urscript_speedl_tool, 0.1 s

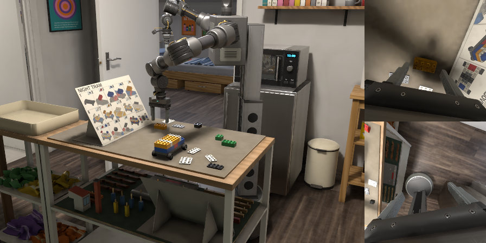R -100 286 2477, 0 100 0, -3 0 100, 110. L -117 578 1924, 0 100 0, -87 0 49, 79. Base. Camera 637, 0 29 96, 100 0 0

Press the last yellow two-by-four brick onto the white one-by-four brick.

speedl(in_tool([0.000, 0.000, 0.000, 0.00, 0.00, 0.00]), a=5) # right
rq_move(0) # right
speedl(in_tool([0.000, 0.000, 0.000, 0.00, 0.00, 0.00]), a=5) # left
rq_move(73) # left
set_base([0.000, 0.000, 0.00])
